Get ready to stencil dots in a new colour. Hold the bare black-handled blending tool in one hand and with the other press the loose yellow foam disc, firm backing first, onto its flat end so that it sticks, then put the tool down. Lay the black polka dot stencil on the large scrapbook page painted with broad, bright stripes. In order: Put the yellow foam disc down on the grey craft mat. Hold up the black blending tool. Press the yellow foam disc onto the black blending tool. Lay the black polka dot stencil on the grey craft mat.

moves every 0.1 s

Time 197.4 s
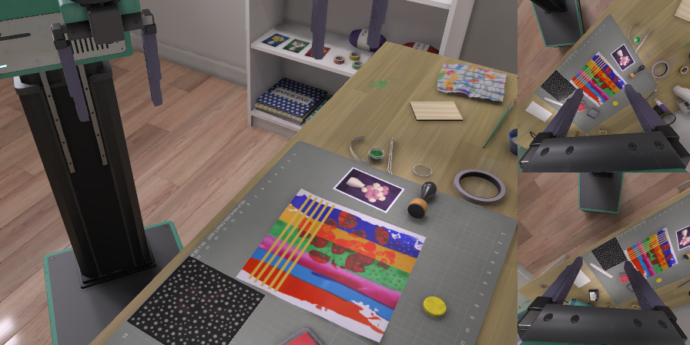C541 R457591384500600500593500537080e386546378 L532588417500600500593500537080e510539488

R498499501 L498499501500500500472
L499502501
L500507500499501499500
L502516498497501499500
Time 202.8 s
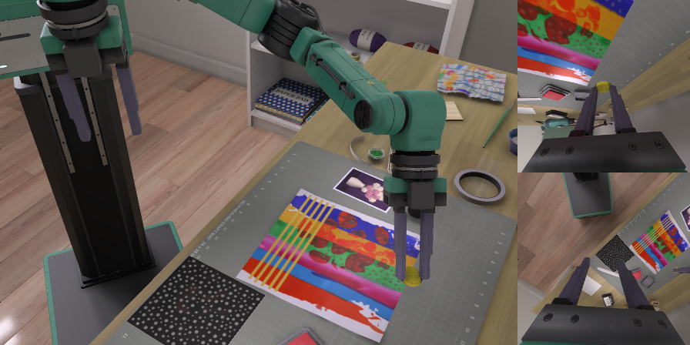C541 R453597380503600505599496515052e380550375 L556653366500583444600499500023e514600461

R491518490504518497500 L444501516499519501500
R492517491504517497500 L443501516500520501500
R492517491503517498500 L442501516500520501500
R493518492503518498500 L443502517500520501500
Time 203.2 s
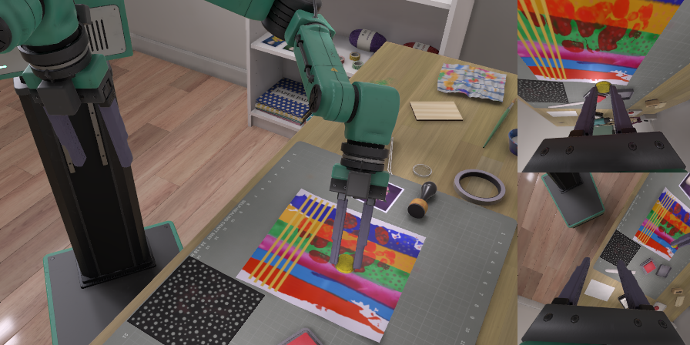C541 R450606375509599509599492484052e374555372 L530654373483583446595499469023e515597475

R493518492504518498500 L443502517500520501500
R494518492504517497500 L443502517500520501500
R494518492503517497500 L443501517500520501500
R494519492503517498500 L444501517500520501500
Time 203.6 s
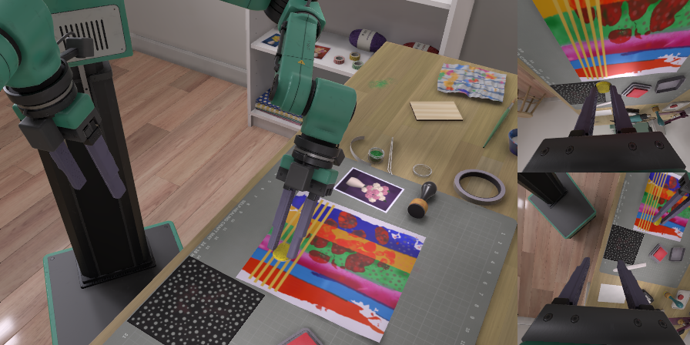C541 R448614372515598511591490459052e367559371 L506655381468583454582500443023e516593481

R495519493503518498500 L445502517500519500500
R496519493504518497500 L448505517500518500500
R496518493504517497500 L454508515500516501500
R496519493503517498500e490505500 L469518510500511501500
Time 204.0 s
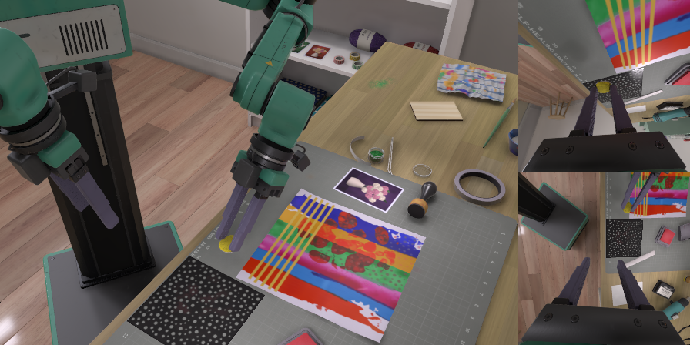C541 R447622369521597512578491438052e362564370 L487657387458583462567500426023e516593483

R497520493503517498500e491506500 L486527505
R498519494503518498500 L496524502
R498520494504518498500 L499514501500501500500
R498520495504517497500 L499506501
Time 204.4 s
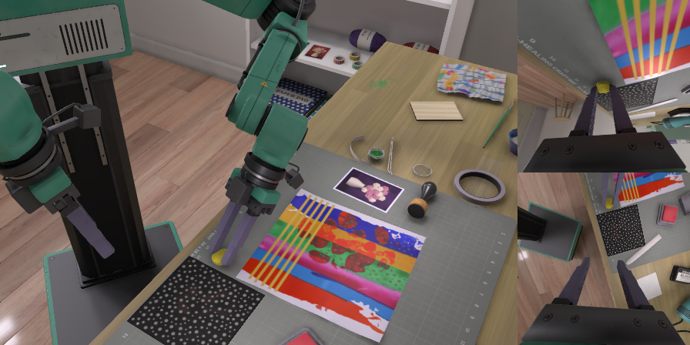C541 R446632365527596511556493418052e359567370 L484667388456582464563500423023e513599482

R498520494503517497500
R499520495503518498500
R500520495503518498500
R500521495503517497500
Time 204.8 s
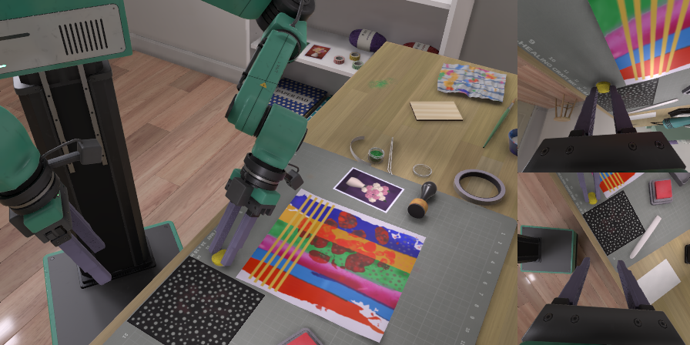C541 R446641363533594507532496405052e356571371 L483667388456582464563500423023e513599482

R500521496503517497500
R500518496503515498500
R500515497502513498500
R500511498501509499500
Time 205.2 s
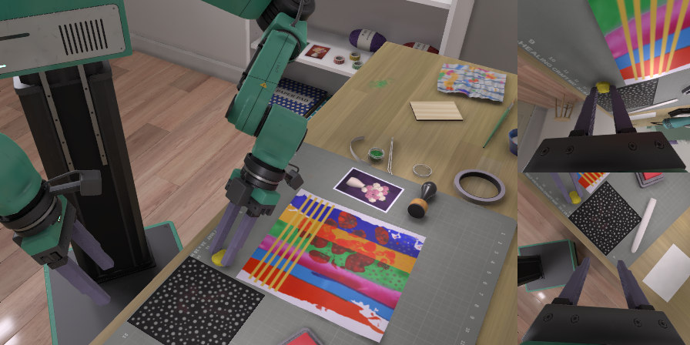C541 R446649361537593504511499401052e355575371 L483667388456583464563500423023e513599482

R500507499501506499500 L500499500500500500523
hold
L499499501
R499499501
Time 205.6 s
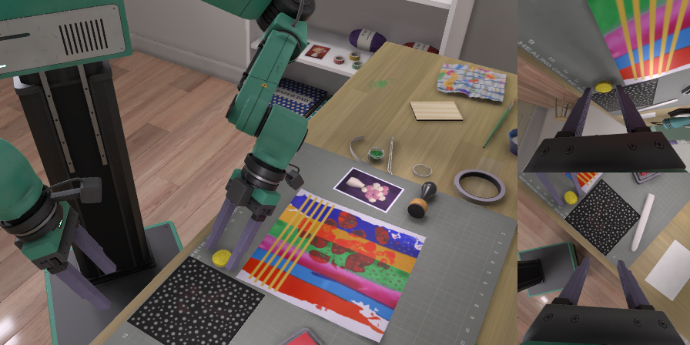C541 R446650361537593503508500400052e355576371 L484667388456583464563500423046e513599482

hold
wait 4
R499498501
L499498501
hold
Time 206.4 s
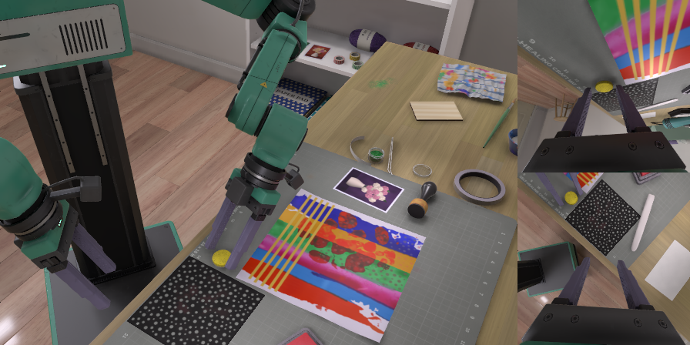C541 R446650361537593503508500400052e355576371 L483667388456582464563500423046e513599482

L499499501
hold
L499498501
L499489501
L501479501
L510473504501499499500
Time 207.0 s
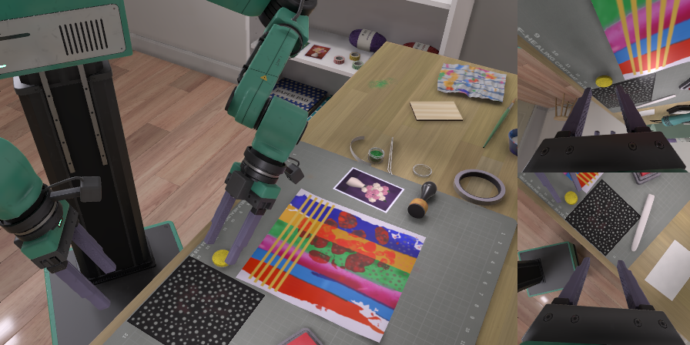C541 R446650361537593503508500400052e355576371 L484662388456583464564500423046e514596483

L520474508502498497486
L534483514504496496500
L544492518505495495500
R503500504 L549496519506495494500
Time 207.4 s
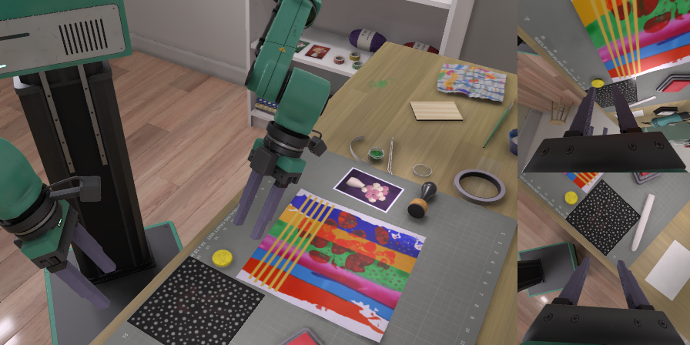C541 R446650361538593503508500400052e355576371 L498655393463587466568500426032e518583486

R507500507 L550498519506496493500
R514500512 L549498519506495493500
R522500517 L549497520506495493500
R528501522e529499498 L549497520506495493500
